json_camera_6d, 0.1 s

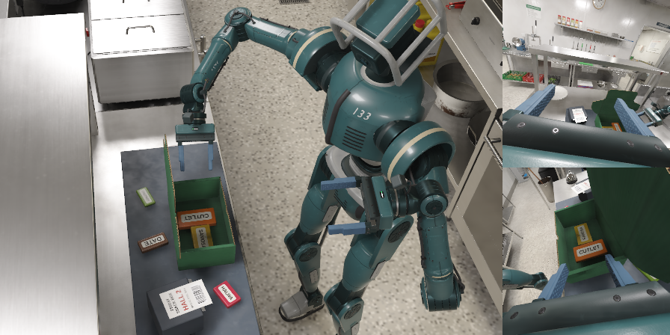R -157 -2 1856, 4 100 -3, -99 4 -10, 69. L 165 82 1352, -100 9 2, -5 -72 69, 110. Base. Camera 1525, 5 -67 -74
{"right": {"position": [-0.157, -0.002, 1.856], "rotation": [0.103, -0.035, -0.994, -0.994, 0.040, -0.104], "gripper": 0.069}, "left": {"position": [0.165, 0.082, 1.352], "rotation": [-0.079, -0.689, -0.721, -0.048, -0.720, 0.693], "gripper": 0.110}, "base": [0.000, 0.000, 0.000]}

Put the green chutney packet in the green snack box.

{"right": {"position": [-0.189, -0.014, 1.899], "rotation": [0.104, -0.079, -0.991, -0.993, 0.049, -0.108], "gripper": 0.069}, "left": {"position": [0.165, 0.082, 1.352], "rotation": [-0.079, -0.689, -0.721, -0.049, -0.719, 0.693], "gripper": 0.110}, "base": [0.000, 0.000, 0.000]}
